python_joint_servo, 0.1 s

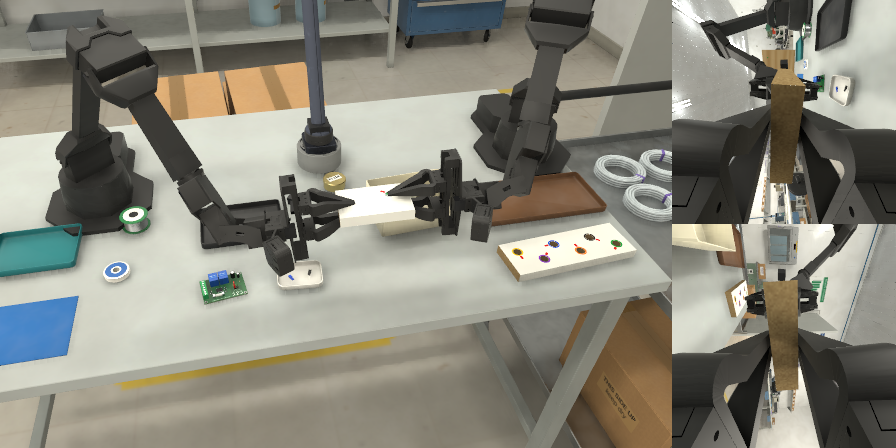R joints 42 29 113 131 69 -67, 357 -14 995, 6 99 10, -8 -10 99, 17. L joints 32 22 114 105 69 -52, 352 66 1001, -13 -99 -8, 8 7 -99, 17. Camera 1032 -176 1562, -74 15 -65, 20 98 0
right.servo_j([0.726, 0.505, 1.975, 2.291, 1.210, -1.163])
right.gripper.move(0.017)
left.servo_j([0.565, 0.389, 1.984, 1.835, 1.213, -0.900])
left.gripper.move(0.017)

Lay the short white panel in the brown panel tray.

right.servo_j([0.726, 0.505, 1.975, 2.292, 1.212, -1.162])
right.gripper.move(0.050)
left.servo_j([0.565, 0.389, 1.983, 1.832, 1.212, -0.900])
left.gripper.move(0.007)
